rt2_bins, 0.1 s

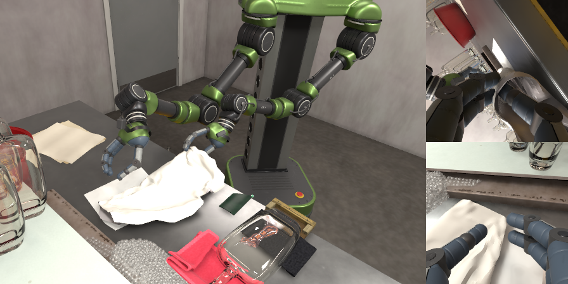R 671 -722 856, 71 -41 -57, -50 -87 0, 23, tips 0 -20 146, 12 20 146, -12 20 146. L 506 -515 815, 41 -88 -24, 48 43 -76, 0, tips 0 6 146, 12 -5 147, -12 -4 148. Camera 1350 -570 1403, -83 13 -55, 11 99 7

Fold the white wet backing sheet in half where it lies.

0 123 135 127 122 129 135 209 128 128 128 128 128 128 128 128 128 127 129 125 128 128 128 255 128 128 128 128 128 128 128 128 128
